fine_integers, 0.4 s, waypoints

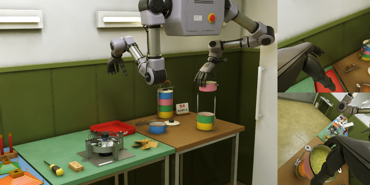R 189 -298 293, -1 -1 -100, -24 97 -1, 96, tips 17 -18 120, 25 99 123, 5 102 123, -15 96 121, -42 112 96. L 423 195 381, 4 -34 -94, -100 -3 -3, 96, tips 15 12 123, 26 -105 124, 5 -106 125, -16 -106 122, -40 -102 103. Base. Camera -1350 1125 664, 84 -50 -20, -51 -86 -1
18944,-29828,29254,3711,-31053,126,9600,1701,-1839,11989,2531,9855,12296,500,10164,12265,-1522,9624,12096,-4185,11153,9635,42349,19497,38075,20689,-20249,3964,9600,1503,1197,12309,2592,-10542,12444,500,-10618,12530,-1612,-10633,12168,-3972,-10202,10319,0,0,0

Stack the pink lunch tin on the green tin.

18574,-28561,28192,3179,-31215,18,8881,1524,-1312,12142,2454,9093,12378,500,9802,12309,-1447,8892,12138,-4134,11166,9632,42348,19516,38082,20701,-20255,3963,9600,1500,1196,12309,2592,-10541,12444,500,-10618,12530,-1611,-10633,12168,-3972,-10202,10319,-10,15,0
